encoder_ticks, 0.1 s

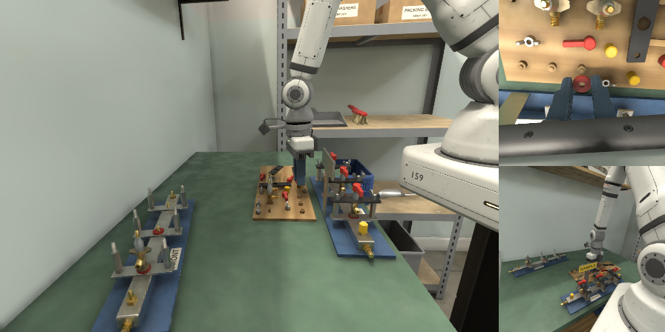R joints 37 33 132 -4 18 -22, 354 -230 65, -5 1 -100, -19 -98 0, 21. Torso joints 601. Base. Camera 643 373 320, -23 -92 -31, -97 25 -3
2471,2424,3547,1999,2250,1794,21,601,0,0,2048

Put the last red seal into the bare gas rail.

2452,2373,3519,2015,2333,1796,0,601,0,0,2048
